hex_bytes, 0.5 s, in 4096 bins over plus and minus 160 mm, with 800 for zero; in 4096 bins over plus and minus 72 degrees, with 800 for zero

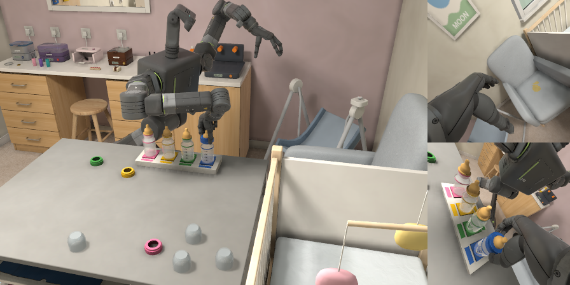R -40 711 1361, 1 100 0, -40 1 92, 47, tips 15 15 124, 24 77 125, 6 77 125, -10 40 65, -21 39 58. L 247 502 1807, 16 98 -7, -91 17 37, 96, tips 15 12 123, 21 -106 124, 4 -106 125, -13 -107 122, -28 -104 102. Base. Camera 848, -1 47 88, 100 2 0

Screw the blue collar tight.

8227FE87D803811C49AF180F88E7CC7F87B87F28017C47F08028037CC80880C7DE7F380D7FA800800800000800800800800800800800800800800800800800800800800800800
